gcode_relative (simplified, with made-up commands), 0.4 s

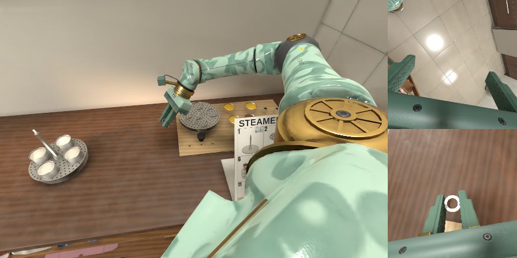R 462 -389 154, 26 55 -79, 90 -43 0, 21. L 350 208 328, -19 48 -86, 4 88 48, 110. Base. Head -53 46. Camera 88 -65 611, 42 -56 -72, -80 -60 0

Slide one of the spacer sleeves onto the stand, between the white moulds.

T1 G91 G1 X51.4 Y37.1 Z58.7 A-0.1 B0.1 C-7.4 S10.8
